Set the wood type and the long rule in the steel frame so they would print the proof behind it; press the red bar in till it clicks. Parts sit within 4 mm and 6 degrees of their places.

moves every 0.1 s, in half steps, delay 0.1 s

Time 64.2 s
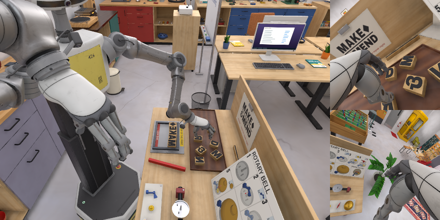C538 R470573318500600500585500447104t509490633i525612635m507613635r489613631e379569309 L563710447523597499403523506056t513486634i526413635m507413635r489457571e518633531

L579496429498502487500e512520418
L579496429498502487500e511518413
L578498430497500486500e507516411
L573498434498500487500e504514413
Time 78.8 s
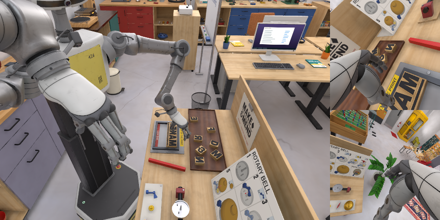C538 R470573318500600500585500447104t509490633i525612635m507613635r489613631e379569309 L526711453502600505411500546072t511494634i526405636m507405636r489456571e523616535

L564500464497424498500e513536426
L564498464497424498500e510534422
L562498463497424498500e507534420
L562498463497424498500e503534418
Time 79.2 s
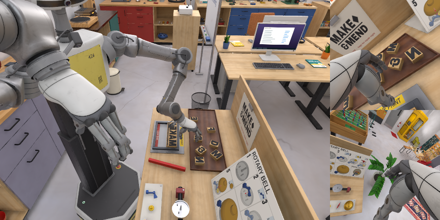C538 R470573318500600500585500447104t509490633i525612635m507613635r489613631e379569309 L540711445499600503400499491072t511494634i526405636m507405636r489456571e525623520

L559500465497428498500e500532420
L554500470497434498500
L540502477499450497500
L524504487499470497500
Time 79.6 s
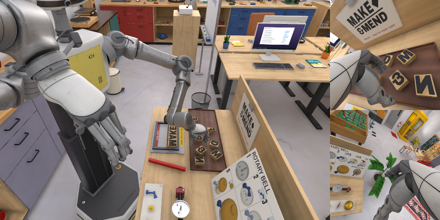C538 R470574318500600500585500447104t509490633i525612635m507613635r489613631e379569309 L552711438499600500417499444072t511494634i526405636m507405636r489456571e524628506

L510502495498486499500
hold
hold
hold
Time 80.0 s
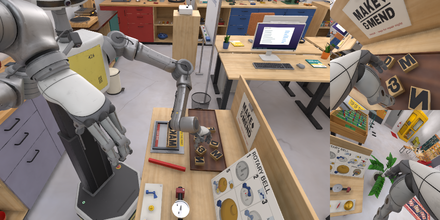C538 R470573318500600500585500447104t509490633i525612635m507613635r489613631e379569309 L554712437499600499423499436072t511494634i526405636m507405636r489456571e524629503

L499510502501500498500m500502500
L501520503t501497500i500503500m500505500
L501532503
L502538504m500505500
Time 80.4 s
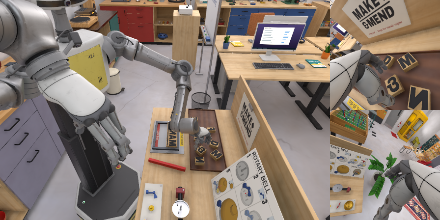C538 R470574318500600500585500447104t509490633i525612635m507613635r489613631e379569309 L554716437500600500423500436067t512492634i526407636m507409636r489456571e523632502

L500534504t501497500i500503500m500505500e492516486
L498524503t501497500i500503500m500505500e496508488
L499512502t501497500i500503500m500506500
Lt501496500i500504500m500506500
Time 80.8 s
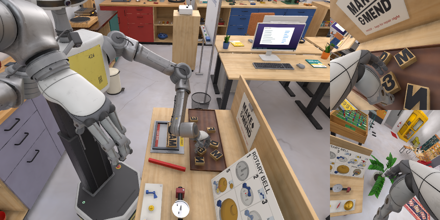C538 R470574318500600500585500447104t509490633i525612635m507613635r489613631e379569309 L555722437500600500423500436059t512488634i526411636m507416636r489456571e522634501

Lt501496500i500504500m500506500
Lt501496500i500504500m500506500
Lt501496500i500505500m500506500
Lt500501500i500506500m500501500
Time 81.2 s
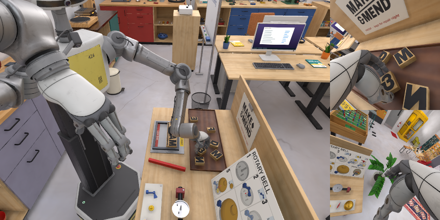C538 R470573318500600500585500447104t509490633i525612635m507613635r489613631e379569309 L555722437500600500423500436051t513485634i526416636m507421636r489456571e522634501

Li500506500m500500499
Li500507500
L499496502t500499500i500507500
L499490502t500498500i500502500
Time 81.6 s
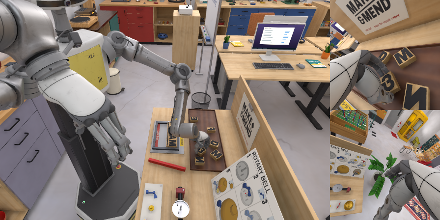C538 R470573318500600500585500447104t509490633i525612635m507613635r489613631e379569309 L555722437500600500423500436049t512487634i526422636m507421635r489456571e522634501

L499480502t501492499i499503499m500503499r500500499
L496470502500502500500t501486498i499505498m500506498r500500497
L482450506500506500500t501483498i499508498m500507498
L463438510500512500500t501485498r500500497
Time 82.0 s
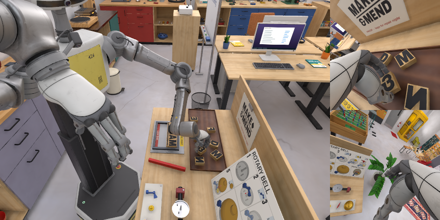C538 R470574318500600500585500447104t509490633i525612635m507613635r489613631e379569309 L554717437500600500422500437046t513485634i526423636m507422635r489456569e523631503

L433454518500522500500t501484498i499510498m499508498r500500497e509476536
L404480523500532500500t501484498r500500497e502490539
L391496525502538501500t501484498r500499497e497502536
L388502526502538501500t501484498i499509498r500499497e493510531
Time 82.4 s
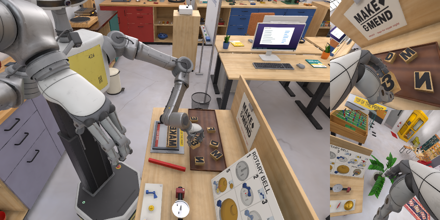C538 R470573318500600500585500447104t509490633i525612635m507613635r489613631e379569309 L535709441501600500410501456046t513485634i526423636m507423635r489456565e524628512

L389502524502538501500t501484498r500499497e492512525
L389500524501538503500t501484498r500499497e490514520
L387500525501538503500t501484498e491516515
L389502524499536502500t501484498r500499498e490520508
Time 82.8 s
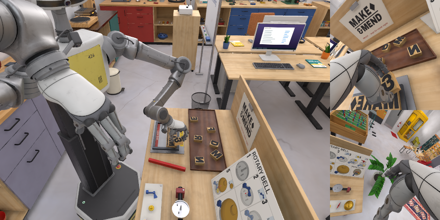C538 R470573318500600500585500447104t509490633i525612635m507613635r489613631e379569309 L515709445501600500402501479046t513485634i526423636m507423635r489455561e522632517

L399508523499534502500t501484498r500499499e489522503
L413512520501530503500t500484498e487526499
L445518513502518501500t500484498e488522497
L474524508500508500500t500484498e492516498
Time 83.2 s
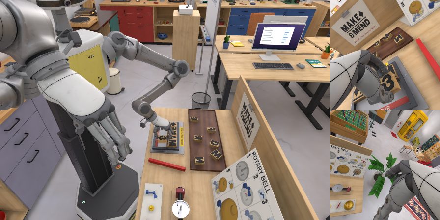C538 R470573318500600500585500447104t509490633i525612635m507613635r489613631e379569309 L494711449501600500400501504046t513485634i526423636m507423635r489454560e519637517

Lt500484498
L499504502t500484498
Lt500484498
Lt500484498
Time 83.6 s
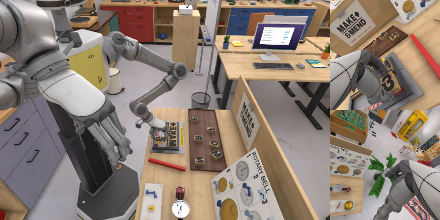C538 R470574318500600500585500447104t509490633i525612635m507613635r489613631e379569309 L494714449500600500400500505046t513485634i526423636m507423635r489454560e518638517

L498500503t500484498m500507499
L501508503t500484498
L502516501502500501500t500484498
L502522501t500484498m500507498
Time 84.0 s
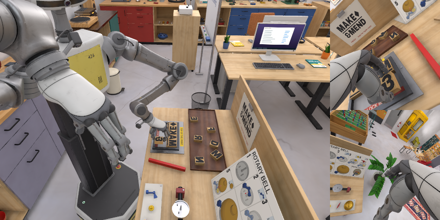C538 R470573318500600500585500447104t509490633i525612635m507613635r489613631e379569309 L494716449500600501400500505046t513485634i526423636m507423635r489454560e518639517

L502526501t500484498
L499524502t500484498
L496518500t500484498
L495510497t500484498
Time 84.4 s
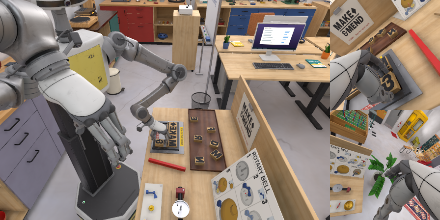C538 R470574318500600500585500447104t509490633i525612635m507613635r489613631e379569309 L494720449500600501400500505046t513485634i526423636m507423635r489454560e517641517

L496504495t500484498
L498504496t500484498e503498488
Lt500484498
Lt499484498
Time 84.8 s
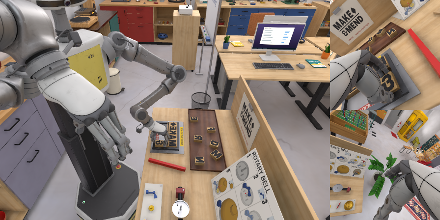C538 R470573318500600500585500447104t509490633i525612635m507613635r489613631e379569309 L494721449501600501400501504045t513485634i526423636m507424635r489454560e517642515

Lt499484498
Lt499488499i499507499m500505499
L496502500t500496500i500502500m500502500
L494502499t500501500i500499500m500499500
L491498499
L488492500t500501500m500499500
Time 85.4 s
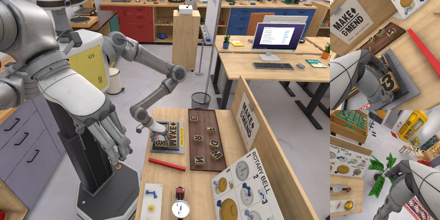C538 R470573318500600500585500447104t509490633i525612635m507613635r489613631e379569309 L493721448501600501400501504048t513486634i526421636m506422635r489454560e517642515

L488486500t500502500i500500499
L489482503500500500500t499503500i500499500m500499500
L492476502t499506500i500494500m500493500r500501503
L497472501t499507499i500487499m500487499r500502506
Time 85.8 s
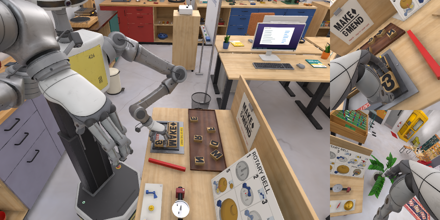C538 R470573318500600500585500447104t509490633i525612635m507613635r489613631e379569309 L492717448500600501400500504056t512489634i526417636m507417636r489454561e517642515

L524464496500494500500t499508500i500485499m500485499r500503507e516472500
L551464489500488500500t499505500i500491500m500492500r500502507e521462501
L577476481499482502500t500501500i500498500e521460501
L594490480500478500500t500498500r500500503e517464499
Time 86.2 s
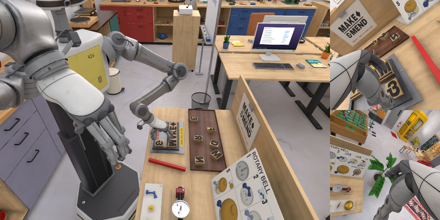C538 R470573318500600500585500447104t509490633i525612635m507613635r489613631e379569309 L501711446500600501400500496076t511496634i526404635m507404635r489457570e520635515

L601496480500476500500t500497500m500501500e515470495
L601498480498474499500e513474489
L600498479498476499500e512478484
L601496477499476497500e511482478
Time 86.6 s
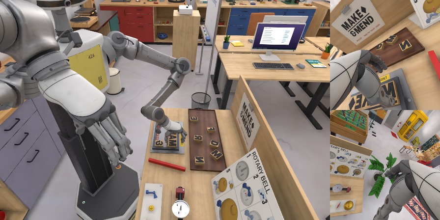C538 R470573318500600500585500447104t509490633i525612635m507613635r489613631e379569309 L523711441499600501402499478073t511494634i526405635m507405635r489457571e523629514

L601496477499476497500e508488472
L600498479498476499500e507490469
L600498479498476499500e506492464
L600496479499476497500e504496455
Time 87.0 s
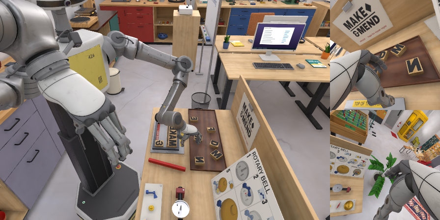C538 R470574318500600500585500447104t509490633i525612635m507613635r489613631e379569309 L546711435499600500408499460073t511494634i526405635m507405635r489457571e525627508

L600496479499476497500e501498452
L598498478499476497500e498502445
L590500480498478499500e497504440
L578500484501482498500e494504440
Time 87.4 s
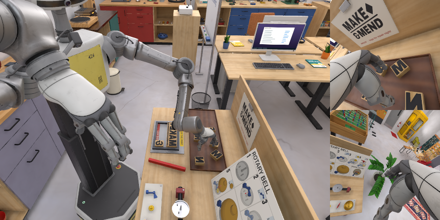C538 R470573318500600500585500447104t509490633i525612635m507613635r489613631e379569309 L564711431499600500416499446073t511494634i526405635m507405635r489457571e525626497

L554500488499488497500
L529504494499494497500
L512502500
hold
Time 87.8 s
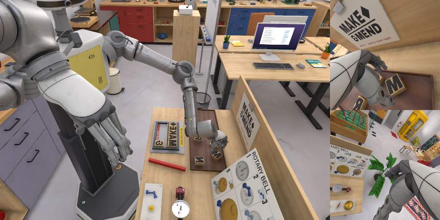C538 R470574318500600500585500447104t509490633i525612635m507613635r489613631e379569309 L575712428499600500420499440073t511494634i526405635m507405635r489457571e524627491

hold
hold
L501510503500498500500t500498500i500503500m500502500
L501522503t501495500i500506500m500505500
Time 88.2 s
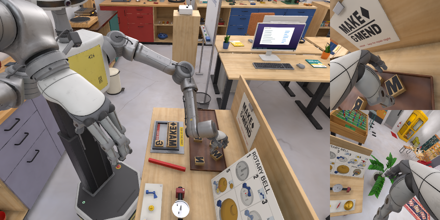C538 R470573318500600500585500447104t509490633i525612635m507613635r489613631e379569309 L575712429500600500420500440073t511494634i526405635m507405635r489457571e524628490

L500532504t501495500i500506500
L500538504t501495500i500506500m500505500
L500534504t501495500i500505500m500505500
L498524503t501496500i500505500m500505500
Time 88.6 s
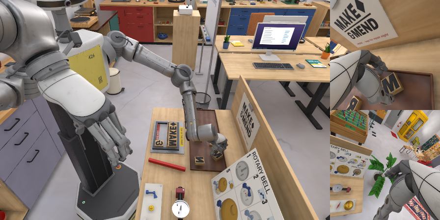C538 R470574318500600500585500447104t509490633i525612635m507613635r489613631e379569309 L576719429499600500421500439060t512488634i526413635m506411635r489457571e522632488

L496512502t501496500i500505500m500505500
Lt501496500i500505500m500505500
Lt501496500i500504500m500505500
Lt501496500i500504500m500505500
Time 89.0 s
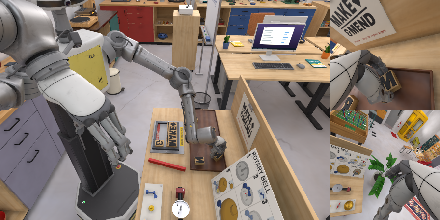C538 R470573318500600500585500447104t509490633i525612635m507613635r489613631e379569309 L575722429500600500421500439049t513483634i526418635m506417635r489457571e521633488

Lt500501500i500499500m500505500
Lt500496500i500501500m500501500
Lt501490499i499503500m500503499r500499498
Lt501483498i499507499m500505498r500500497
L499496502t501485498m500506498r500500497
L501492503t501485498i499508499m500508498r500500497
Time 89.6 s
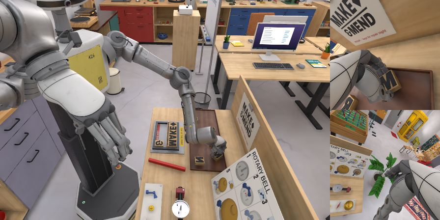C538 R470574318500600500585500447104t509490633i525612635m507613635r489613631e379569309 L575722429500600500421500439046t513481634i525419635m507419635r489456569e521633488

L501480503t501485498r500500497
L495468504t501485498r500500497e510480503
L480448509500504500500t501485498r500499497e517468522
L463436515500508500500t501485498r500499497e521462543
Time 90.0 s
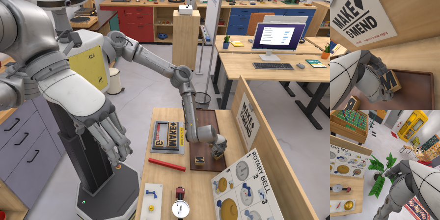C538 R470574318500600500585500447104t509490633i525612635m507613635r489613631e379569309 L575717429500600500420500439046t513482634i525420636m507420635r489456565e523629491

L434452528500516500500t501485498r500499497e516474562
L408480540500522500500t501485498e507490570
L395496546500524500500t501485498r500499498e500498570
L393500545501526503500t501485498e498500562
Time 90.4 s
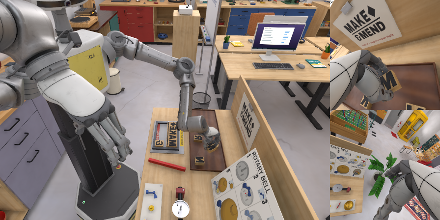C538 R470573318500600500585500447104t509490633i525612635m507613635r489613631e379569309 L557709436502600500412501452046t513482634i525420636m507420635r489455561e526625507

L392502542501526503500t501485497r500498499e494502555
L392502542501526503500t500485497e492504551
L391502544501526503500t500485497e491506546
L390502546502526501500t500485498i500508499e489510540
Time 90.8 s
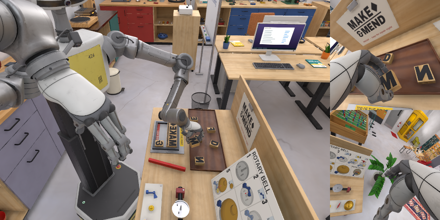C538 R470574318500600500585500447104t509490633i525612635m507613635r489613631e379569309 L534709445501600500405501470046t513482634i525420636m507420635r489453560e524626518

L393500545502526501500t500485498e488512535
L392502542501526503500t500485498e486516534
L394502543499526502500t500485498e484520530
L394502543499526502500t500484497e482524526
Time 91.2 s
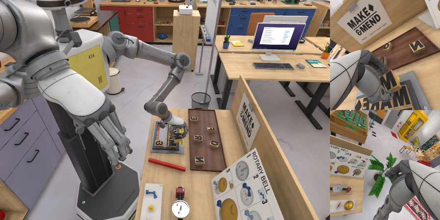C538 R470573318500600500585500447104t509490633i525612635m507613635r489613631e379569309 L515709453501600500401501486046t513482634i526420636m507420635r489453560e521629526

L401506540502524501500t500484497e481528519
L414512534502520501500t500484497e482530510
L444522522501512503500t500485498e487524506
L475524510501506503500t500485498e492516502
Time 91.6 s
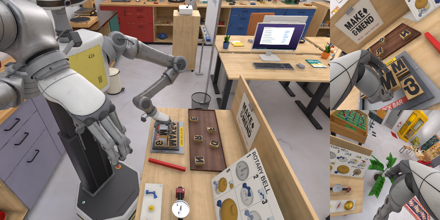C538 R470573318500600500585500447104t509490633i525612635m507613635r489613631e379569309 L495711461501600500400501503046t513482634i526420636m507420635r489453560e517635529

L492516505t500485498e497506501
Lt500484497
Lt500484497
Lt500484497
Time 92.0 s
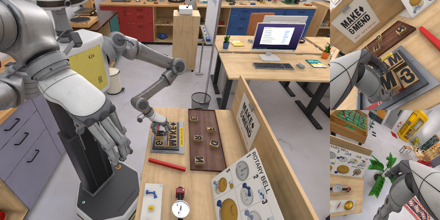C538 R470574318500600500585500447104t509490633i525612635m507613635r489613631e379569309 L494714461500600500400500504046t513482634i526420636m507420635r489453560e516636529

Lt500485497
L499506502t500485498
L501516503498500499500t500485498
L501524503498498499500t500485498
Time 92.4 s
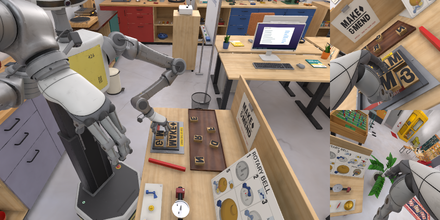C538 R470573318500600500585500447104t509490633i525612635m507613635r489613631e379569309 L494715461500600500400500504046t513482634i526420636m507420635r489453560e516637530

L501526503t500484497
L497522501t501484497
L494516499t501484497e498506492
L496508495t500485498e502502489
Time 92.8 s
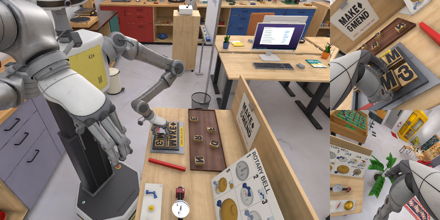C538 R470573318500600500585500447104t509490633i525612635m507613635r489613631e379569309 L494720461500600500400500503046t513482634i526420636m507420635r489453560e515640529

L499504495t500485498e503500490
L498502496499500502500t501485498
Lt501484498
L498502499t501484498
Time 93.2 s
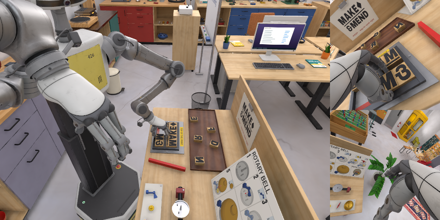C538 R470573318500600500585500447104t509490633i525612635m507613635r489613631e379569309 L493721460500600500400500503046t513482634i526420636m506420635r489453560e515640528

Lt501484498m500506499
Lt500488498i499505499m500505499
L496502500t500496500i500502500m500502500
L493500500t500501500i500499500m500499500
L491498499
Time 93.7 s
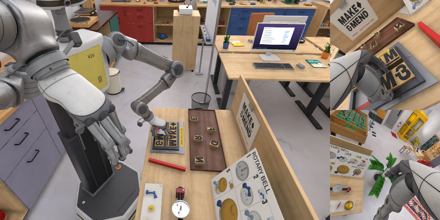C538 R470573318500600500585500447104t509490633i525612635m507613635r489613631e379569309 L493721460500600500400500503048t513482634i526419636m506419636r489453560e515640528

L490492501t500501500
L490486501t500502500i500501500m500500499
L489482503t499504500i500499500m500499500
L490476501t499506500i500493500m500494500r500501503
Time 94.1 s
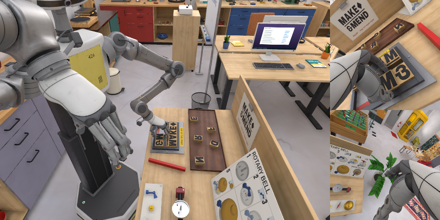C538 R470573318500600500585500447104t509490633i525612635m507613635r489613631e379569309 L492718460500600499400500503053t513485634i526416636m506416635r489453560e515640528

L498472503t499508500i499489499m501490500r500503507
L520466517t499508500i499488499m501489500r500503507e515464518
L542464535500498500500t499505500i500494500m500494500r500502507e517442538
L563474550500496500500t500502500e512428557
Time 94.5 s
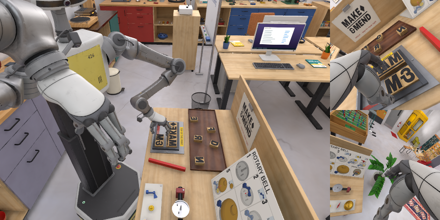C538 R470574318500600500585500447104t509490633i525612635m507613635r489613631e379569309 L497711465500600499400500502073t511494634i526404635m507404636r489457569e517633533

L577490561500494500500i500501500r500500503e504424570
L582498566500494500500e498426569
L582498566e493428561
L582498566499496497500e490432555
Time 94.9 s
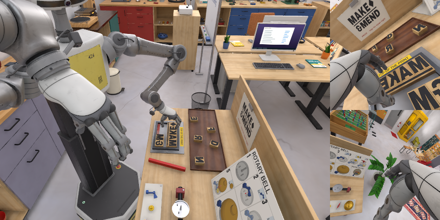C538 R470573318500600500585500447104t509490633i525612635m507613635r489613631e379569309 L513711477499600500400499499073t511494634i525405635m506404636r489456571e517617547

L583498564499494497500e488436551
L583498564500494500500e486442543
L583496564500494500500e484448537
L581498563e486454531
